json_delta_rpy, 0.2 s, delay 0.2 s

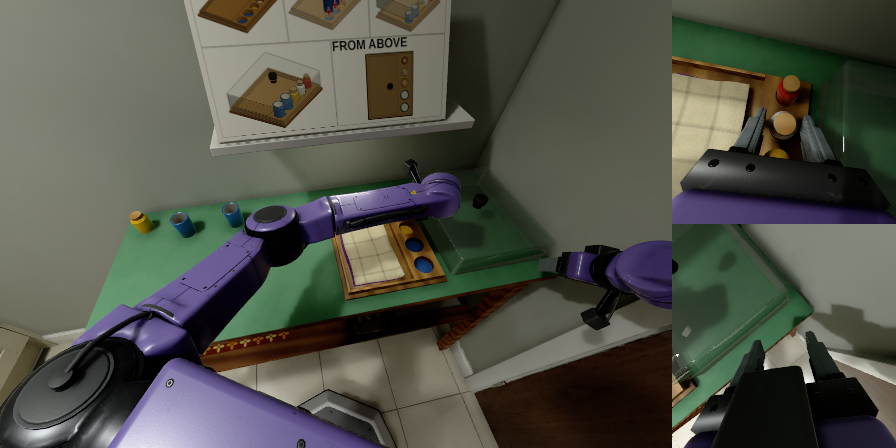R 550 -351 89, 54 0 -84, 0 -100 0, 60. L 663 12 53, 53 31 -79, 50 -87 0, 49. Base. Head 19 50. Camera 123 25 583, 61 21 -77, 33 -95 0

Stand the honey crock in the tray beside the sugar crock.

{"left": {"position": {"x": -14.0, "y": 7.4, "z": 12.7}, "grip": 0.53}}
